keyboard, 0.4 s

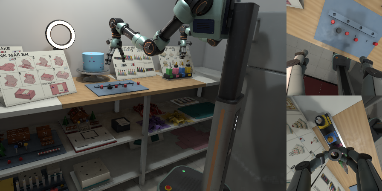R 362 263 1930, 0 100 -1, 16 -1 -99, 23, tips 0 -21 145, 12 20 146, -12 19 146. L -166 246 1395, 0 100 0, 60 0 80, 126, tips 0 75 145, 12 -74 147, -12 -74 147. Base. Camera 466, 2 32 95, 100 -6 0

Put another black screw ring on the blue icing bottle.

R> d2 f12 w10 q5 x15
